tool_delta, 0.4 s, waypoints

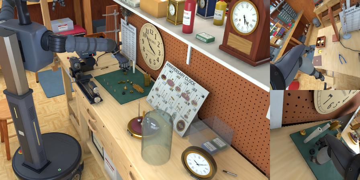R -82 1086 1996, 0 100 0, 85 0 -52, 22, tips 15 21 124, 15 73 125, 6 43 74, -10 40 66, -21 39 60. L -582 654 2196, 0 100 0, -48 0 -88, 96, tips 15 12 123, 21 -106 124, 4 -106 125, -13 -107 122, -28 -104 102. Base. Camera 1111, 0 54 84, 100 0 0

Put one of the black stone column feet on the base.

R500499504500500500496t500505500i499496500m500500500r500500500l500500500 L500500500 B500500500
